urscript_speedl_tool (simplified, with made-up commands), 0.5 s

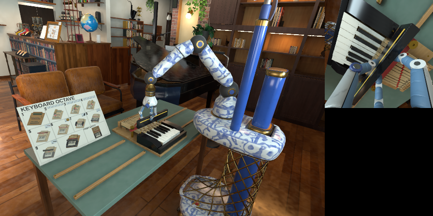R -41 504 1038, 3 100 -2, -80 4 59, 43, tips 0 -8 146, 34 22 146, -35 20 146. Base. Camera 650, 3 38 92, 100 -8 0

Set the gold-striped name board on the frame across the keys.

speedl(in_tool([0.006, -0.008, 0.008, -0.01, -0.01, -0.01]), a=5)
rq_move(205)
set_thumb([0.000, 0.000, 0.000])
set_index([0.000, 0.000, 0.000])
set_middle([0.000, 0.000, 0.000])
set_base([0.000, 0.000, 0.000])
